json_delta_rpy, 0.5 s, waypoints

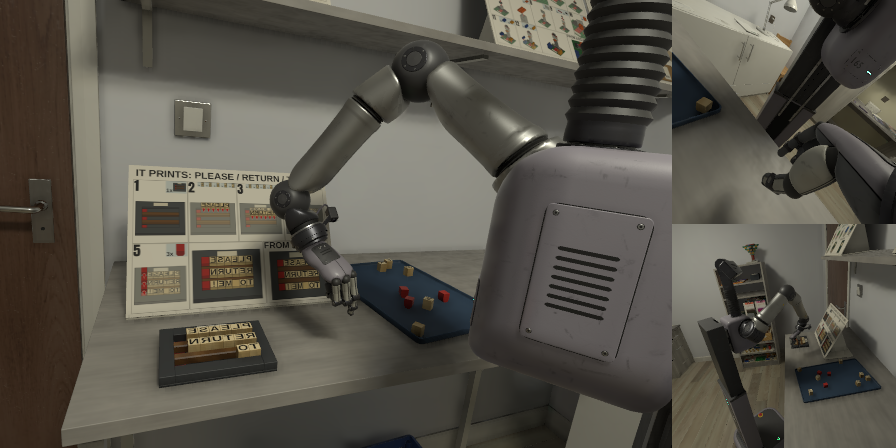R 358 -141 85, -10 -24 -97, -93 36 1, 16, tips 12 19 105, 13 59 105, 5 37 62, -8 34 55. Base. Camera 74 439 379, 46 -86 -23, -86 -49 10

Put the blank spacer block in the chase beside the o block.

{"arm": {"position": {"x": -90.6, "y": -117.1, "z": -0.9}, "rotation": {"roll": 4.2, "pitch": -2.1, "yaw": 14.7}, "thumb": {"thumb_x": -0.1, "thumb_y": 0.2, "thumb_z": 0.0}, "index": {"index_x": -0.1, "index_y": -0.2, "index_z": 0.0}, "middle": {"middle_x": 0.0, "middle_y": 0.3, "middle_z": 0.6}, "ring": {"ring_x": 0.0, "ring_y": 0.0, "ring_z": 0.2}}, "base": {"forward": 0.0, "left": 0.1, "turn_left": 0.0}}
